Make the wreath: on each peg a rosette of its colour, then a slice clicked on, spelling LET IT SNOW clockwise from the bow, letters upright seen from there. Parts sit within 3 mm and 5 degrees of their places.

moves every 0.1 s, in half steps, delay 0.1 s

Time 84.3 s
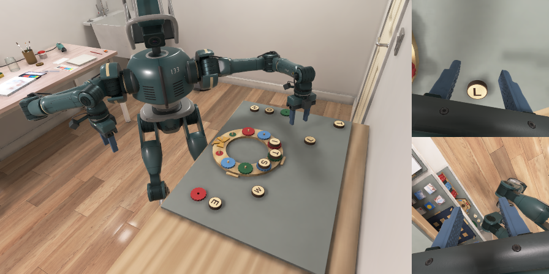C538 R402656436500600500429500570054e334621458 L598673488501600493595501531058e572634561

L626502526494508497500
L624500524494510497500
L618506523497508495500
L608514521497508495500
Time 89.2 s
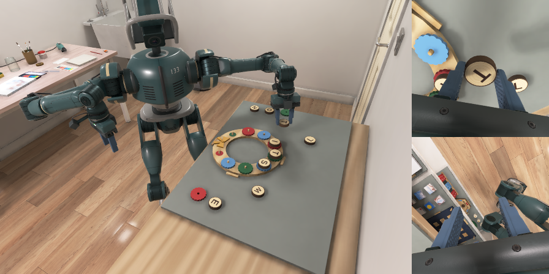C538 R402656436500600500429500570054e334621458 L568672482502599486600499503044e572636563

L405500483
L435504491502504502500
L467502493500504502500
L488500498500502502500
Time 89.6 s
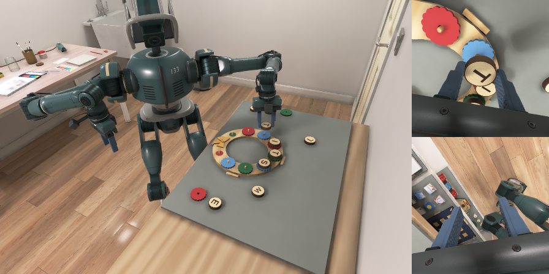C538 R402656436500600500429500570054e334621458 L553672479501599486600499499044e573632558

L498500500
hold
hold
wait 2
L502514498
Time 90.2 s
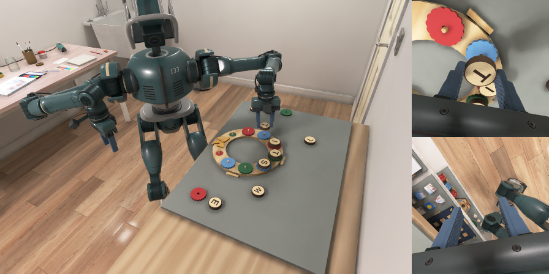C538 R402656436500600500429500570054e334621458 L553672479500599486600500499044e573632558

L502528498
L500530500
L500526500
L500526500
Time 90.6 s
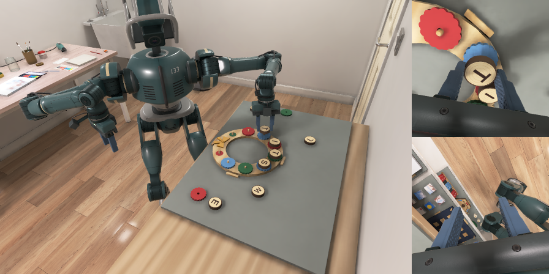C538 R402656436500600500429500570054e334621458 L553678479500599486600500499044e573632559

L500524500
L500522500
L500518500
L500512500
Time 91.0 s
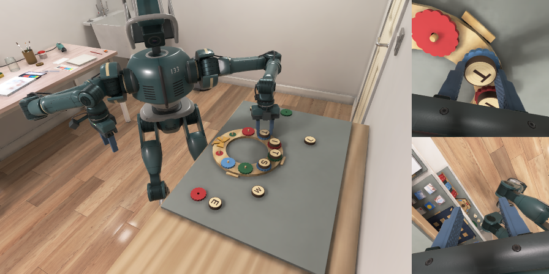C538 R402656436500600500429500570054e334621458 L553682479500599486600500499044e573632559

L500508500
L500500500
L500492500
L500490500
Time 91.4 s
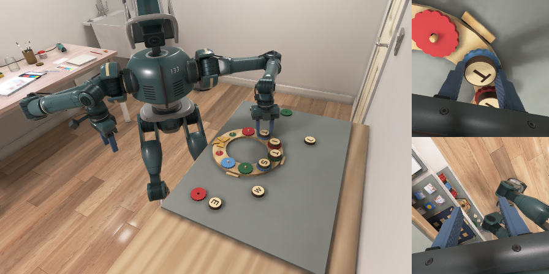C538 R402656436500600500429500570054e334621458 L553681479500599486600500499044e573632559

hold
hold
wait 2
L500500500500500502510
hold
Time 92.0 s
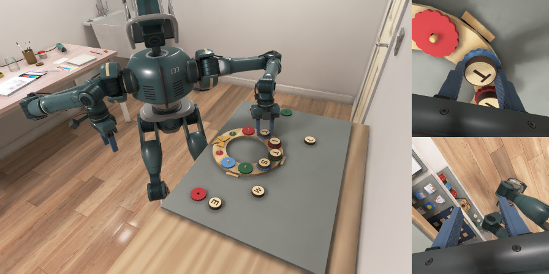C538 R402656436500600500429500570054e334621458 L553681479500599487600500499044e573632559

L498500500
hold
L500498500
L500480500
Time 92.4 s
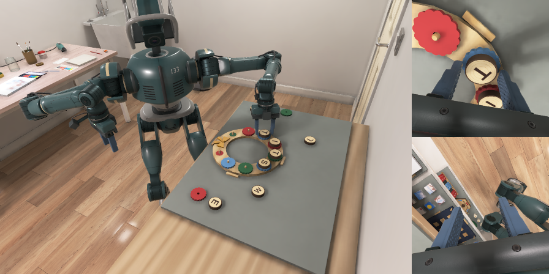C538 R402656436500600500429500570054e334621458 L553681479500599487600500499054e573632559

L502462502500500500503
L510466514
L522478531500498500506
L542490558e477554559
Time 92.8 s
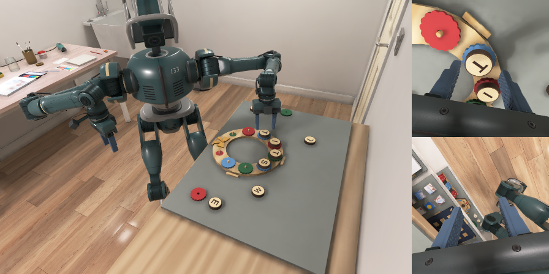C538 R402656436500600500429500570054e334621458 L555674482500599486600500499061e572634562

L559498581500498500503e463572576
L568502594500496500500e454556584
L571502601502496498503e451520588
L574502603502496498500e447494589
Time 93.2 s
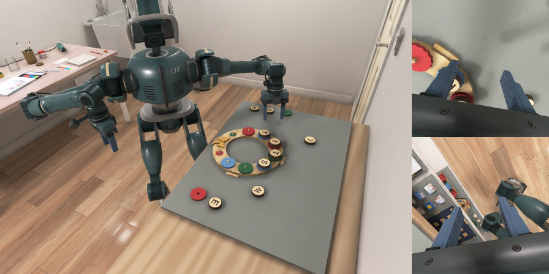C538 R402656436500600500429500570054e334621458 L569674501500599486600500501067e563645580

L575500601502496498500e448474582
L573506601e450470570
L564514592502498498500e456480552
L549518568e469486534
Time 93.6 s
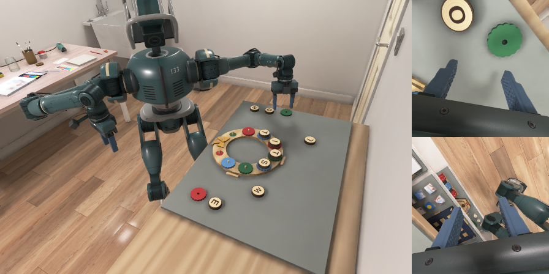C538 R402656436500600500429500570054e334621458 L584675522500599486600500504067e552640595

L532520543500498500503e481498518
L515512520
hold
L500500500502500498500
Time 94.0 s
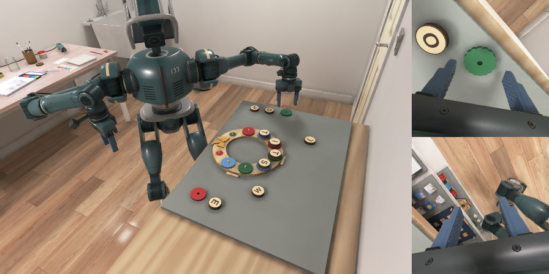C538 R402656436500600500429500570054e334621458 L589678527500599486600501504070e549640598

hold
hold
hold
L499508494
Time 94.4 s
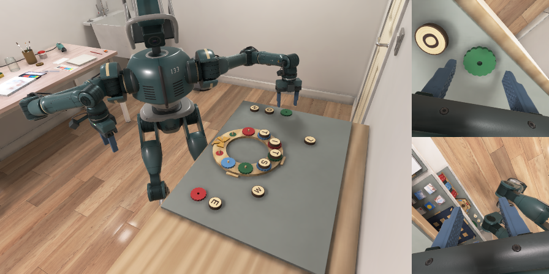C538 R402656436500600500429500570054e334621458 L589678527501599487600500504070e549640597

L499516490
L499520490
L501520494
L500524498
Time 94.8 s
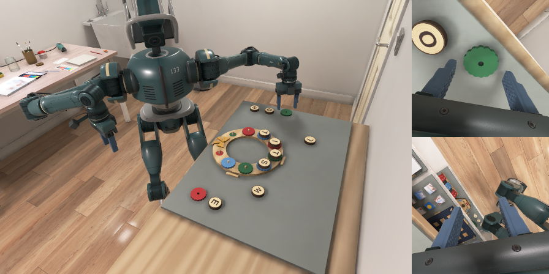C538 R402656436500600500429500570054e334621458 L588682525501599487600500504070e550640597

L500528500
L500524500
L500518500
hold
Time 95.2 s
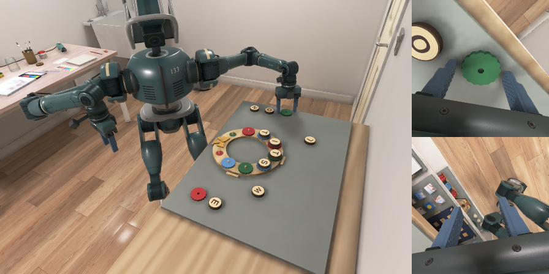C538 R402656436500600500429500570054e334621458 L588687525501599487600500505070e549640597

hold
L500500500
L500500500500500500482
hold
hold
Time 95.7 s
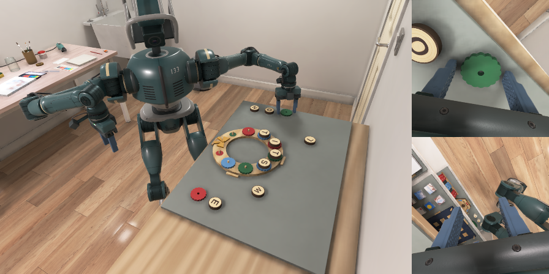C538 R402656436500600500429500570054e334621458 L588687525501599487600500505060e549640597

hold
hold
hold
L500500500500500500494
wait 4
L500478500e500504500
L498456498500502500500e505500497
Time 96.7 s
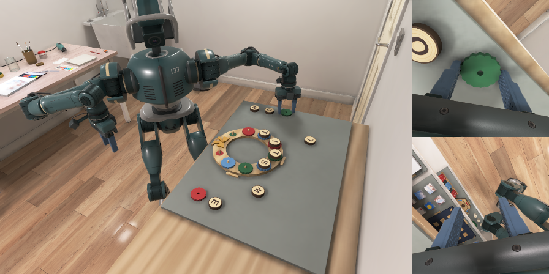C538 R402656436500600500429500570054e334621458 L589685525501599486600500505057e549640597

L483446490500510500500e507498495
L466446481500522500500e509494493
L438454465500542500500e514492488
L412466449500560502500e521476483
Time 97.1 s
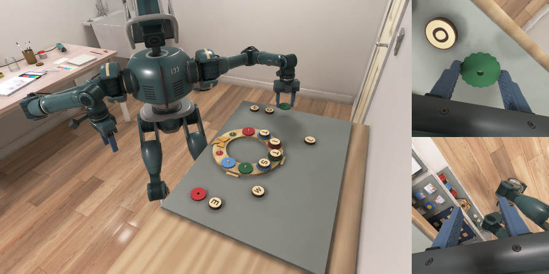C538 R402656436500600500429500570054e334621458 L581674521499599486599499487057e552639596

L399482441500570502500
L393496441500574502500
L390502438500576502500
L390502438500576502500
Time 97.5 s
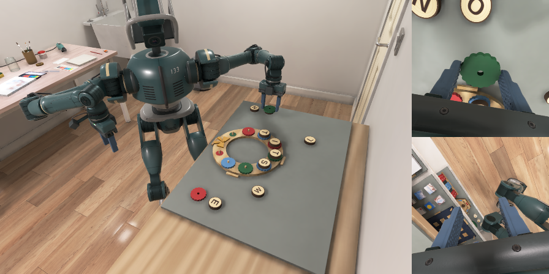C538 R402656436500600500429500570054e334621458 L558672509492599489578500437057e559634588

L390502436500576502500e554488415
L390500436500574502500e559486399
L396500437500572500500
L401502444500566502500
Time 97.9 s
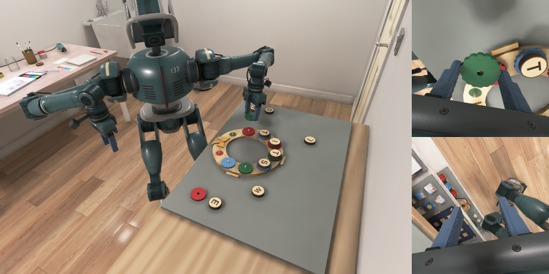C538 R402656436500600500429500570054e334621458 L535672496488599496533500406057e571630567

L423500457500550502500
L449500475500532502500
L475500488498516502500
hold
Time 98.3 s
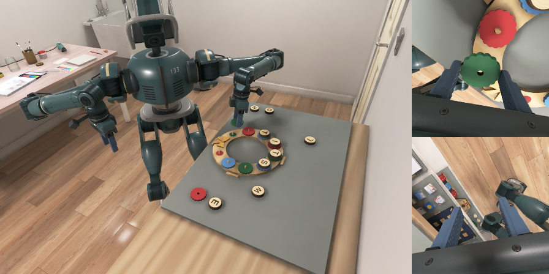C538 R402656436500600500429500570054e334621458 L523672490486599499507500400057e574627552

hold
hold
hold
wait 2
L488504486
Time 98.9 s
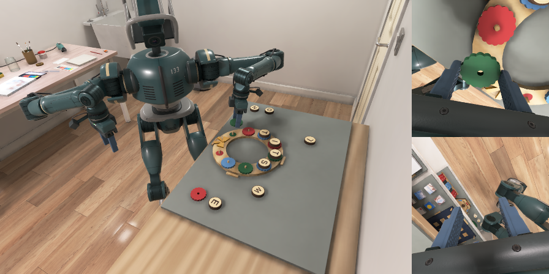C538 R402656436500600500429500570054e334621458 L523672490486599499506500400057e574628552

L475510474
L477516475
L486520486
L493526493
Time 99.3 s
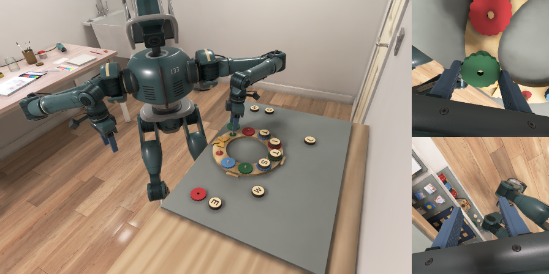C538 R402656436500600500429500570054e334621458 L519675486486599499507500400057e575627544

L498528498
L500528500
L500524502
L500522500
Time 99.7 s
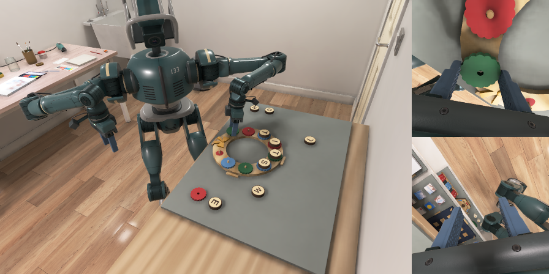C538 R402656436500600500429500570054e334621458 L519681486486599499507500400057e575628544

L500520500
L500512500
hold
hold
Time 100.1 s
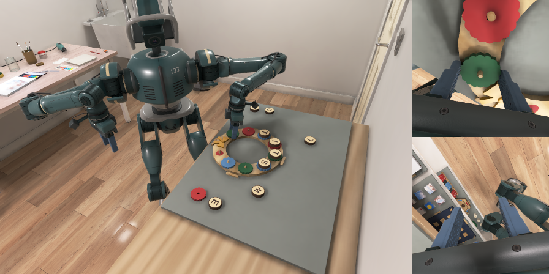C538 R402656436500600500429500570054e334621458 L519684486486599499507500400057e575628544

L500500500500500500510
L500500500500500500507
hold
hold
L500496500
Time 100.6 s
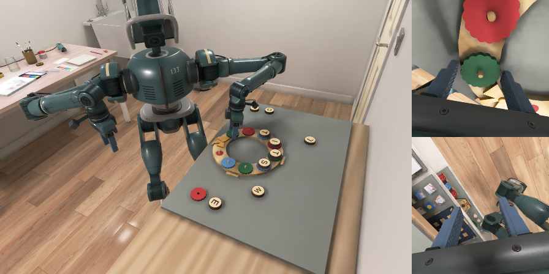C538 R402656436500600500429500570054e334621458 L519684486486599499507500400064e575628544

L500478500
L502458500
L513454510500504498500
L529460522500512498497
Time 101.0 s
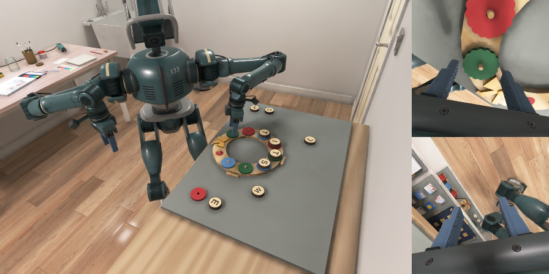C538 R402656436500600500429500570054e334621458 L520677486487599499505500400064e575627545

L553476542501520496500
L575492559501528494500
Re498500500 L585500573501532492500e472520613
L586502579501534492500e459526615
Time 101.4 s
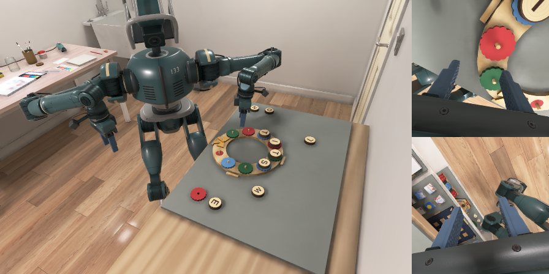C538 R402656436500600500429500570054e334621458 L534674498490599501486500401061e571630565

L581500584501534492500e448526610
L579500588501534492497
L577502586499536492500e431504601
L579502584499536492496e426480595
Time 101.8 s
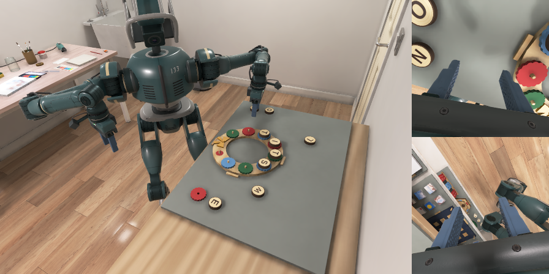C538 R402656436500600500429500570054e334621458 L551674516495600501461499408058e558634589

L581506582499534492500
L576514575499532494500
L557522554501524496500
L535520535501516496500
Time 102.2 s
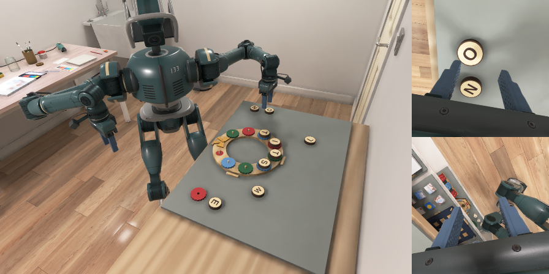C538 R402656436500600500429500570054e334620458 L567677531499600500442499419057e545632602

L518514517
hold
hold
hold
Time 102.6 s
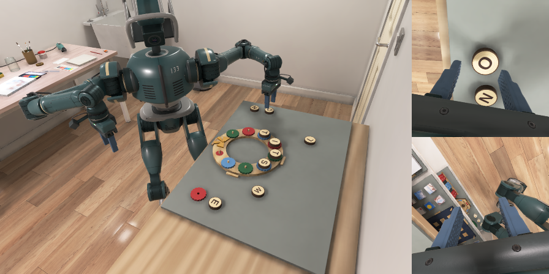C538 R402656436500600500429500570054e334620459 L569679533500600500439500421057e543632604

hold
L499506494
L498514488
L497518490500502500500e509506491
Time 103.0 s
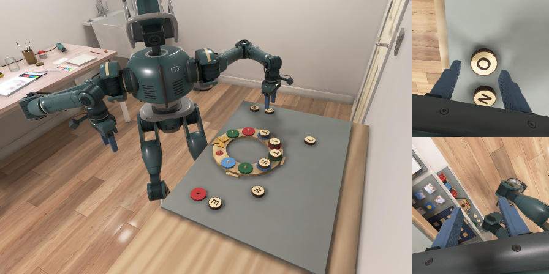C538 R402656436500600500429500570054e334620458 L569680531500600500439500421057e544632603

L499520494e505506497
L500522498e500508498
L500526500
L500524500
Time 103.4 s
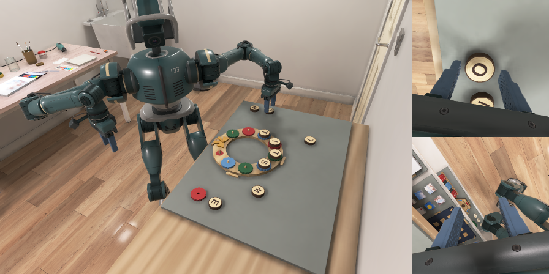C538 R402655436500600500429500570054e334620458 L568685531500600500439500421057e544633602

L500516500
L500506500
L500502500
hold
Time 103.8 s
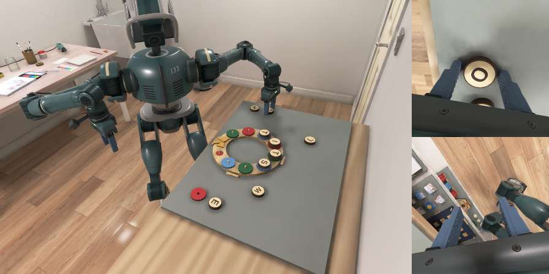C538 R402656436500600500429500570054e334620458 L568687531500600500439500421057e544633602

L500500500500500500480
hold
hold
hold
hold
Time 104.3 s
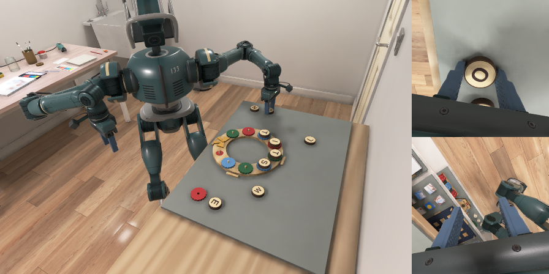C538 R402656436500600500429500570054e334620458 L568687531500600500439500421045e544633603

hold
hold
L500500500500500500490
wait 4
L500478500
L498456498
L490446484500504500500
L479446465500512500500e532500474
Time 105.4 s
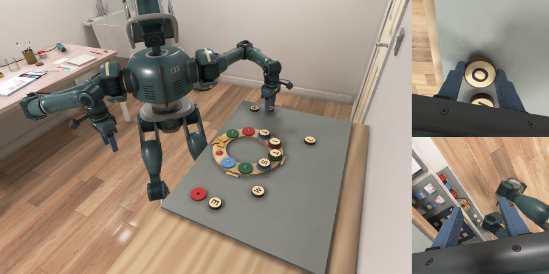C538 R402656436500600500429500570054e334620458 L568681530500600500439500421045e546632602

L463456434500522500500e555500451
L449468406500530500500e577492424
L438484392500534502500e585488399
L433496388500536502500e583488384
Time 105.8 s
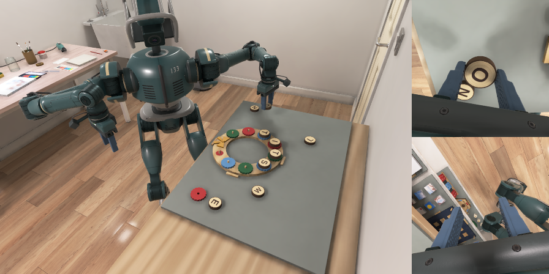C538 R402656436500600500429500570054e334621458 L559672515501600500425500434045e561630586

L433500388498538502500e571486371
L431502387498538502500
L433502388500536500500
L433500386500538500500
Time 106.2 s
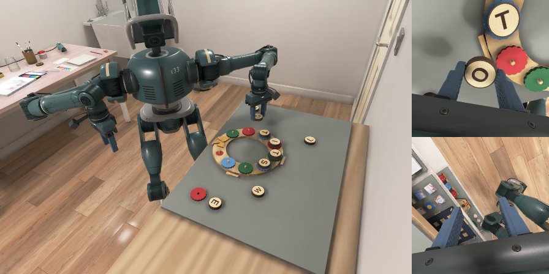C538 R402656436500600500429500570054e334621458 L544672491500600500410500457045e574628555

L433500388498538502500
L433500390498538502500e494492360
L433500388498538500500e483490364
L433500388498536500500e468494366
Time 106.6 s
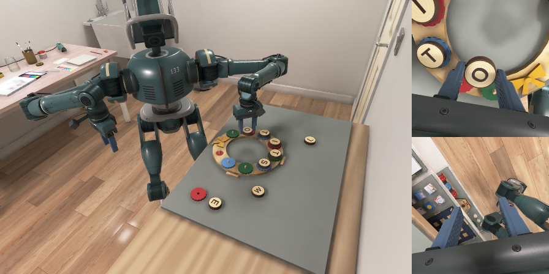C538 R402656436500600500429500570054e334621458 L530672467500600501401500484045e573626523

L436502392498536500500e458496379
L441502401498534500500
L456500425498526500500
L472498452500516500500
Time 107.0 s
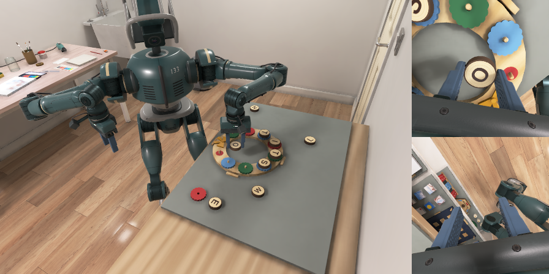C538 R402656436500600500429500570054e334621458 L516672445500600500400500509045e564626501

L489500476
hold
hold
hold
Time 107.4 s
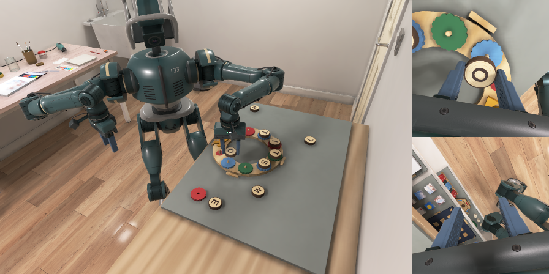C538 R402656436500600500429500570054e334621458 L514672441500600500401500514045e562626498

hold
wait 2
L493504493500502500500
L486510488
L485516490
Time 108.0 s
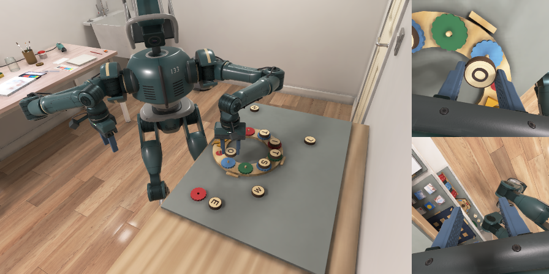C538 R402656436500600500429500570054e334621458 L513673440500600500401500515045e561626496

L491520495
L496522497
L498524498
L500526500
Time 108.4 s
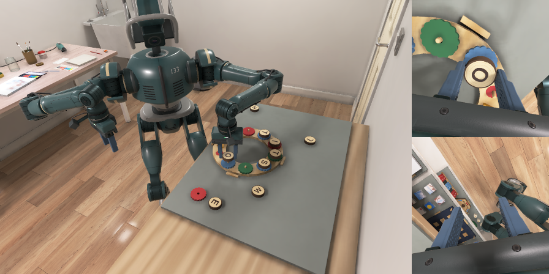C538 R402656436500600500429500570054e334621458 L511677439500600500401500515045e560628495

L500524500
L500522500
L500520500
L500514500
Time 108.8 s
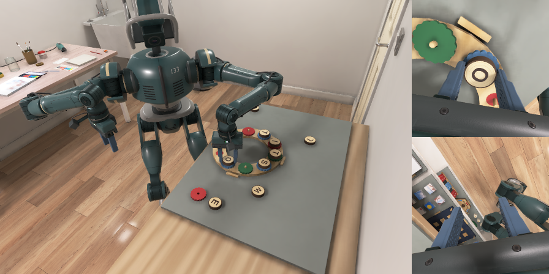C538 R402656436500600500429500570054e334621458 L511682438500600500401500515045e561630495

L500512502
L500502502
L500494502
L500492502
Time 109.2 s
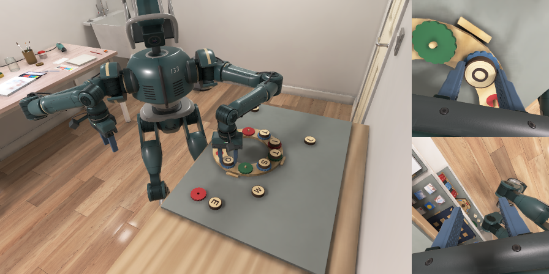C538 R402656436500600500429500570054e334621458 L511682438500600500401500515045e561630495

L500492500
hold
L500496500500500500500
hold
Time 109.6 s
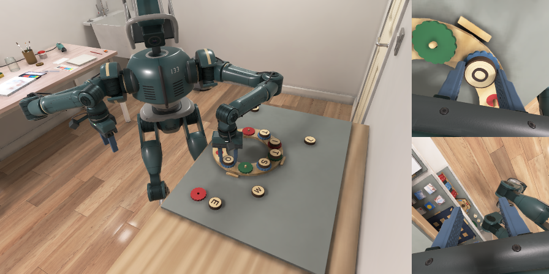C538 R402656436500600500429500570054e334621458 L511681439500600500401500515045e561630496

L500500500
L500504500500500500510
hold
hold
hold
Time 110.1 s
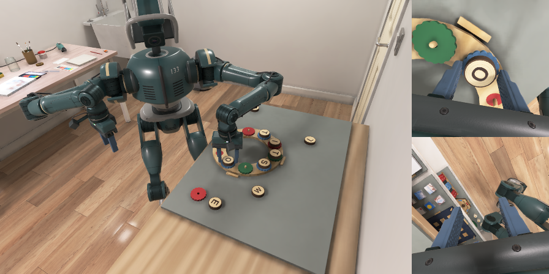C538 R402656436500600500429500570054e334621458 L511681439500600500401500515055e561630496

L500498500
L500480500
L498462498500498500504
L490464486500492500500
L476476470500484500505
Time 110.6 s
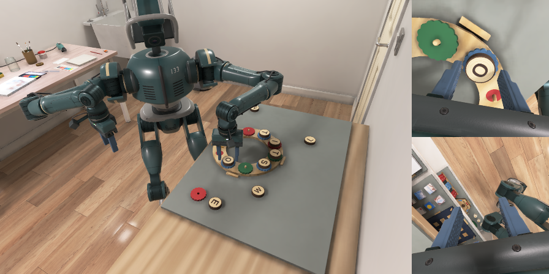C538 R402656436500600500429500570054e334621458 L511676438500600500401500513059e560627494

L457490445500470500500
L440498425500456500504
L430500411500450500500
L428502409500448500500e405490426
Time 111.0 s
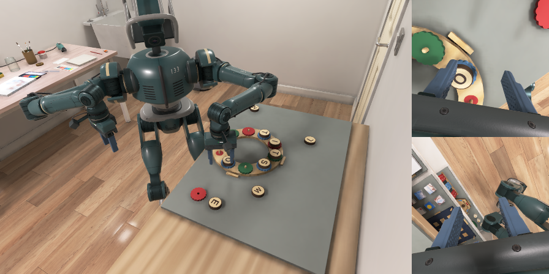C538 R402656436500600500429500570054e334621458 L500674425500600500401500488067e546626480

L428508409498446500500
L433516416498450500500
L450520436498464500500
L469522459498476500503
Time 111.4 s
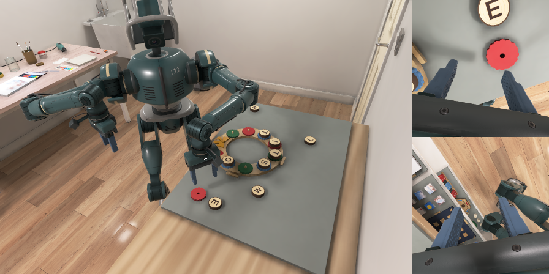C538 R402656436500600500429500570054e334621458 L485676407500600501412500453067e526626468

L486516482
hold
hold
hold
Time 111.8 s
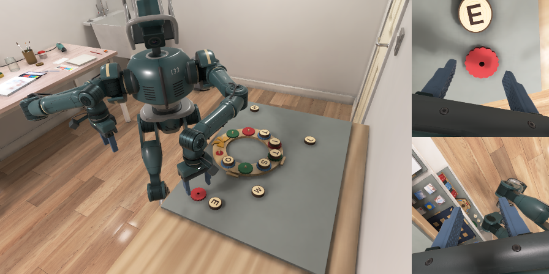C538 R402656436500600500429500570054e334621458 L482678403500600500416500446070e523627467

L500500498
hold
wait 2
L498512500
L494524499
